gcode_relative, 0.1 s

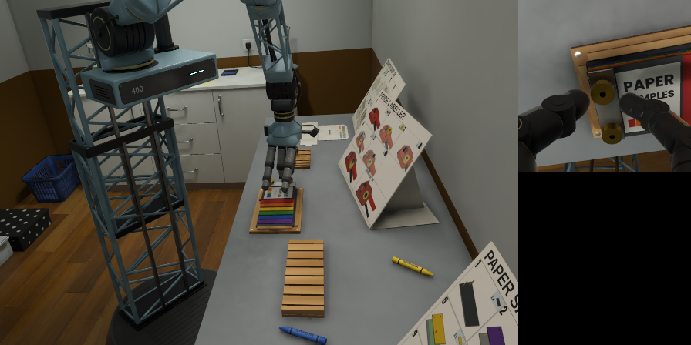R 414 263 85, 0 0 -100, 42 -91 0, 27, tips 0 -26 176, 30 125 157, 0 24 178, -30 122 159. Camera 1268 -627 704, -67 60 -44, 70 71 -9

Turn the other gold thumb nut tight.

G91 G1 X1.7 Y1.2 Z1.2 A0.1 B0.0 C0.9 S27.1
